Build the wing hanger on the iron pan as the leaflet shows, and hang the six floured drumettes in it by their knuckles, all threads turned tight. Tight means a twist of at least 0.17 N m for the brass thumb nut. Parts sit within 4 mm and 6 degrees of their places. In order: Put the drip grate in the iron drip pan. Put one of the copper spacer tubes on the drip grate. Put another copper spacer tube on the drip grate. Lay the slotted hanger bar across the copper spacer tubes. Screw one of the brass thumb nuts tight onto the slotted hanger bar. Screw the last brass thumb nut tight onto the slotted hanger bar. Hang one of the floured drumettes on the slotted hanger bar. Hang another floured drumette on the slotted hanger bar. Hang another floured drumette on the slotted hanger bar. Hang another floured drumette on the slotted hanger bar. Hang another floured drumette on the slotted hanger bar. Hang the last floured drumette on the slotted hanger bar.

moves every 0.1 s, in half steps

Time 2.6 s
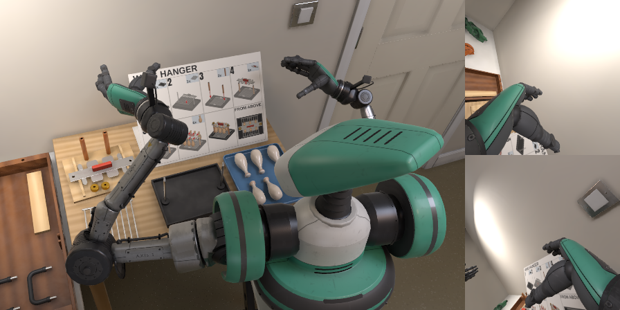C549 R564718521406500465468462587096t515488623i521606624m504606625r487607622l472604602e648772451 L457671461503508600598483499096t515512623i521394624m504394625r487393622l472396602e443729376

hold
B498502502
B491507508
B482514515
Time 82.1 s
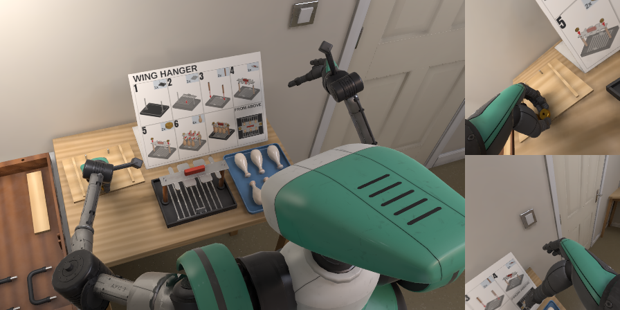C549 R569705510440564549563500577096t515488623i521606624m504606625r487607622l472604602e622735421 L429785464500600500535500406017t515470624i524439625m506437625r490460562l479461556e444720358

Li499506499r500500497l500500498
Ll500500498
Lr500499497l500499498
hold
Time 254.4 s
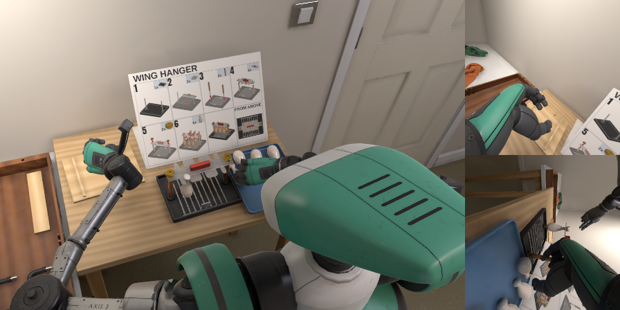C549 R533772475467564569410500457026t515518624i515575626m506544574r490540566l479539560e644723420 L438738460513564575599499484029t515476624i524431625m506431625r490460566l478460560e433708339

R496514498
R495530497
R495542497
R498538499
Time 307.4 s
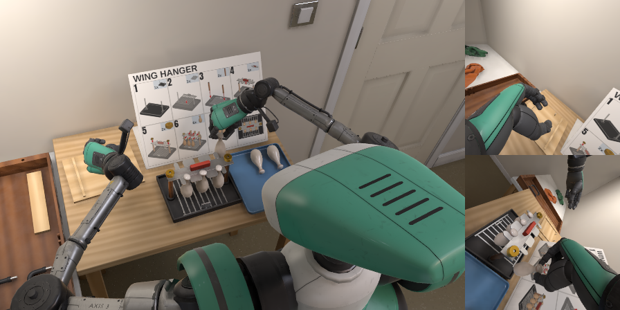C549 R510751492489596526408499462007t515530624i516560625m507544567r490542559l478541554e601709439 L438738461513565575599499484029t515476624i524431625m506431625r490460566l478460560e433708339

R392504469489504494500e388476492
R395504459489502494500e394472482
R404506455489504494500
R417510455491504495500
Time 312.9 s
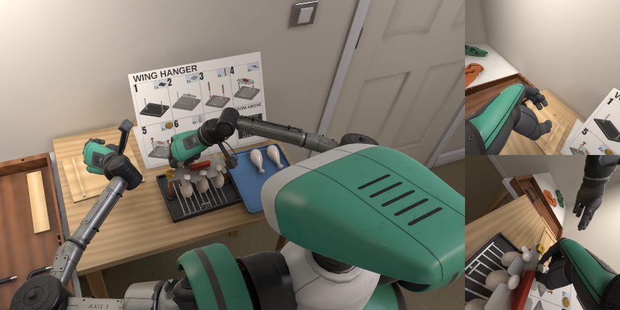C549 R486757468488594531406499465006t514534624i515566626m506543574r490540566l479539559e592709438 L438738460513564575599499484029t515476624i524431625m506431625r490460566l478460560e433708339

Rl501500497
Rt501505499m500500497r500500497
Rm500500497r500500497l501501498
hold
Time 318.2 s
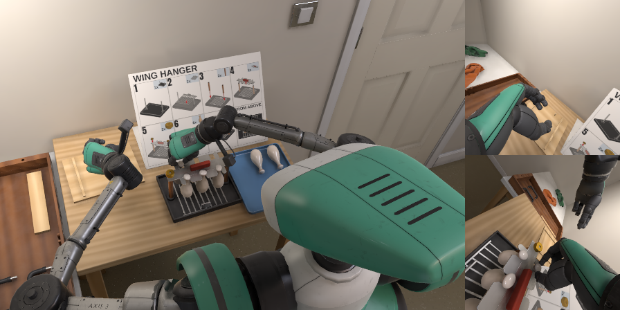C549 R485758470488594531406500465005t514533624i516562625m507544566r490541559l479540554e590709437 L438738461513565575599499484029t515476624i524431625m506431625r490460566l478460560e433708339

Rt500499500i500499500
Ri500501500
Rt501498500i500502500
Rt501498500i500503500
Rt501497500i500504500
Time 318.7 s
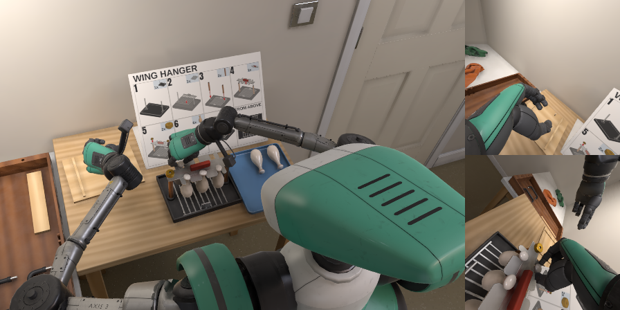C549 R485758469488594531406500465008t513530624i516563625m507544566r490541559l479540554e591709438 L438738460513564575599499484029t515476624i524431625m506431625r490460566l478460560e433708339

Rt501497500i500504500
Ri500504500
Rt502497500i500499500
hold
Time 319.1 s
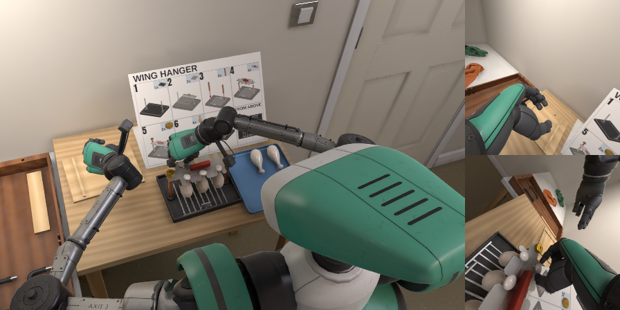C549 R485758469488594531406500465012t513529624i516567625m507544566r490541559l479540554e591709437 L438738460513564575599499484029t515476624i524431625m506431625r490460566l478460560e433708339

hold
hold
hold
hold
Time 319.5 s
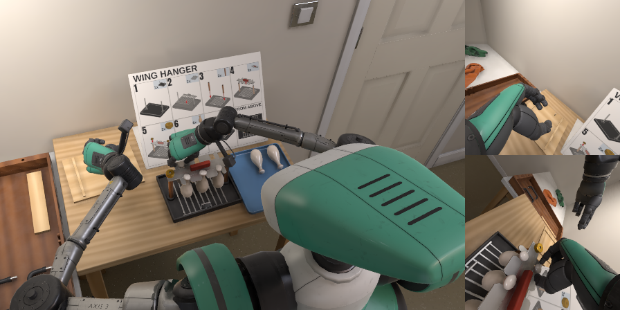C549 R485758469488594531406500465012t514528624i516565625m507544566r490541559l479540554e591709438 L438738460513564575599499484029t515476624i524431625m506431625r490460566l478460560e433708339

R502478501
R508456502
R535438510502502501500t501498500i500501500m500500502r500500502l500500501e539472516
R568442516504502500500t500499500r500499503l500499503e572472518
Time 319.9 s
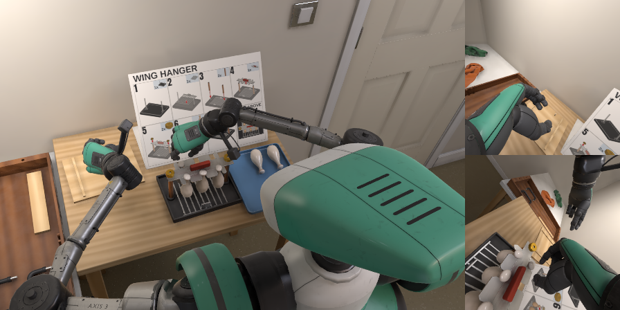C549 R489749471488594532406500466013t515526624i516566625m507543567r490541560l479540555e594706439 L438738461513564575599499484029t515476624i524431625m506431625r490460566l478460560e433708339

R593446525506502501500i500502500m500500502r500498503l500499504
R603452528505504503500m500500502r500499503l500499504
R609466529504504502500m500500502l500500502
R609484529504504500500i499501500m499500506r500501503l501500502
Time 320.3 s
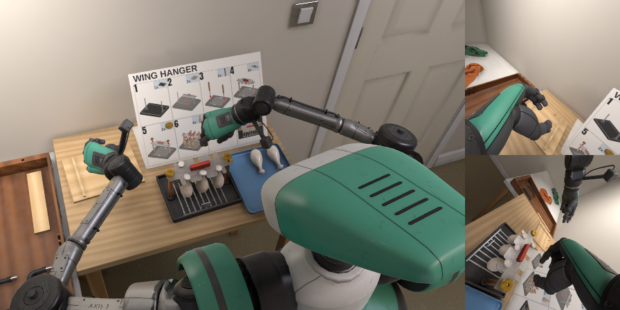C549 R510741476487592536405500468015t515526624i516567625m507543569r490540564l478539559e613703441 L438738461513564575599499484029t515476624i524431625m506431625r490460566l478460560e433708339

R607514528506504501500r500500502
R604538526506504501500m500500503r500500502e591508474
R596562524506504501500m500500501r500500501e580512470
R588574522505504503500e567516468
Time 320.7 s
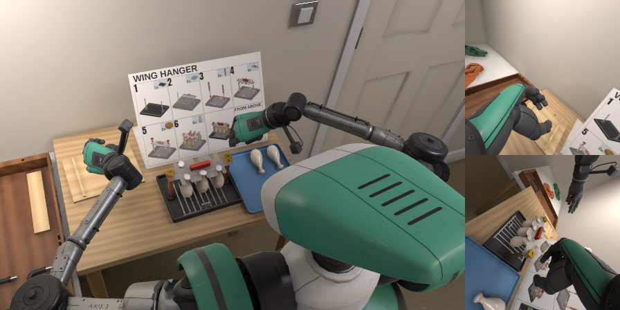C549 R530749482488590541405500470015t515526624i515568625m506543574r490540566l479539560e631705436 L438738460513564575599499484029t515476624i524431625m506431625r490460566l478460560e433708339

R583584519504504502500
R578584519504504500500
R570584517506504501500
R558584515
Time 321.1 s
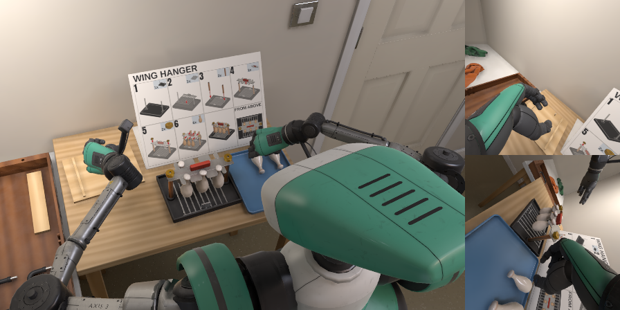C549 R545766486487589545404500473015t515526624i515568625m506543574r490540566l479539560e642709430 L438738460513564575599499484029t515476624i524431625m506431625r490460566l478460560e433708339

R538572509502502501500
R516554504
R504528500
R498510499
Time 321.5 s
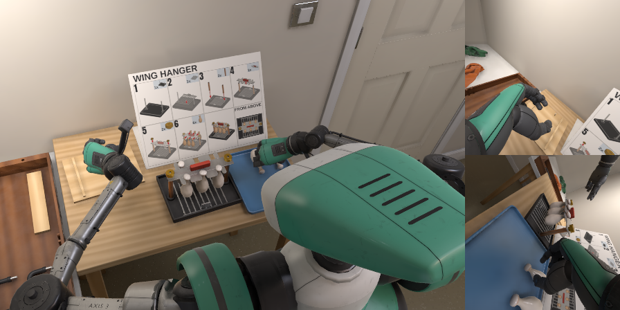C549 R548775487487588545404500473015t515526624i515568625m506543574r490540566l479539560e643712427 L438738461513565575599499484029t515476624i524431625m506431625r490460566l478460560e433708339

hold
hold
hold
hold
R500514500
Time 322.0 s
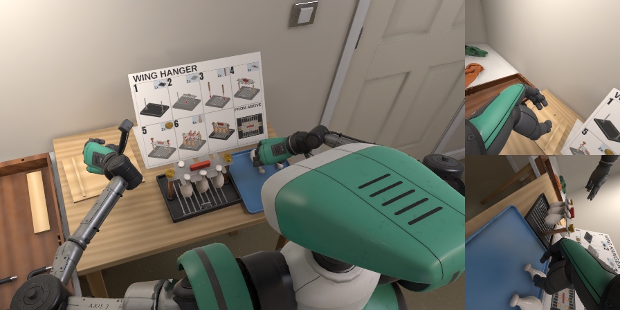C549 R548775487488588545404500473015t515526624i515568625m506543574r490540566l479539560e643712427 L438738461513565575599499484029t515476624i524431625m506431625r490460566l478460560e433708339

R497528501
R498538499
R498536499
R501530498
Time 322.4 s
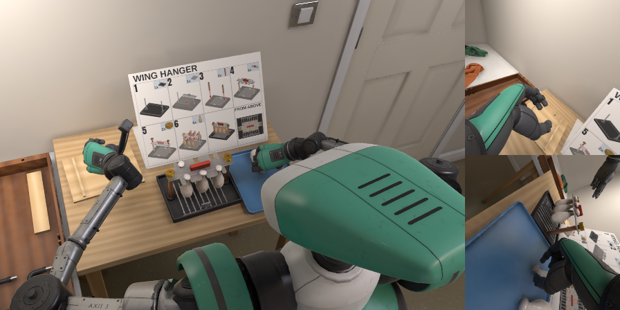C549 R548783487487589545404500473015t515526624i515568625m506543574r490540566l479539560e641715427 L438738461513565575599499484029t515476624i524431625m506431625r490460566l478460560e433708339

R500522500e496502503
hold
hold
R500498500
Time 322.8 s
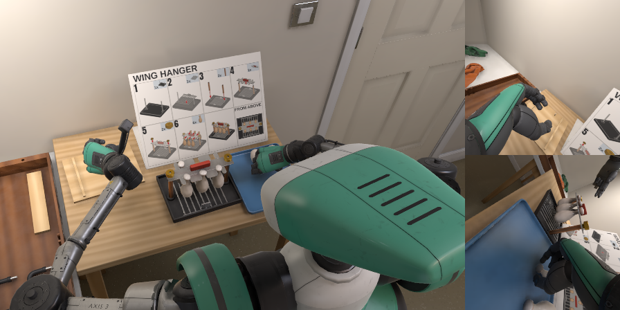C549 R548785487488588545404500473015t515526624i515568625m506543574r490540566l479539560e640716427 L438738461513564575599499484029t515476624i524431625m506431625r490460566l478460560e433708339

Rt500502500
Rt500504500i500497500
hold
Rt500503500
Rt500503500i500497500
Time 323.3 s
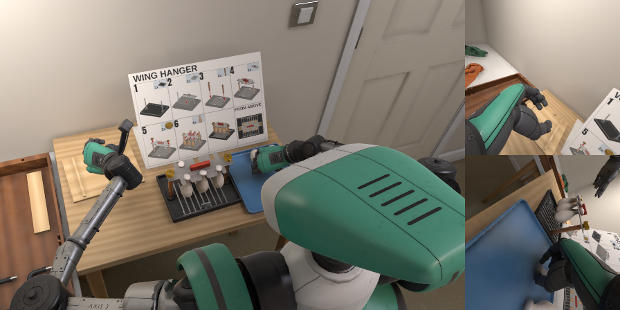C549 R548785487488588545404500473010t515530624i515566625m506543574r490540566l479539560e640716427 L438738460513564575599499484029t515476624i524431625m506431625r490460566l478460560e433708339

Rt500503500i500497500
Rt500503500i500497500
Rt500503500i500496500
Rt500501500i500499500
Rt500504499i501496499m500501498r500501498l500500498
Rm500500497r500500497l500500497
Rt500506499i500494499m500500497r500500497
